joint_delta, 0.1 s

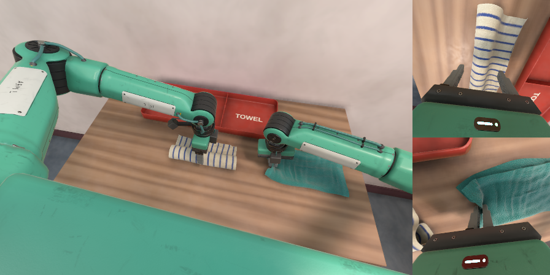R joints 61 32 -88 104 58 -93 71, 507 -141 23, 1 -19 -98, 4 -98 19, 8. L joints 81 34 -107 114 -106 74 -6, 471 113 73, 0 0 -100, 100 2 0, 81. Torso joints 674. Base. Head 14 55. Camera 125 18 673, 55 14 -82, 24 -97 0

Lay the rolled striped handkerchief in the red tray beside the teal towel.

R513537530535532507484496 L487494487484486483503497 B500500500
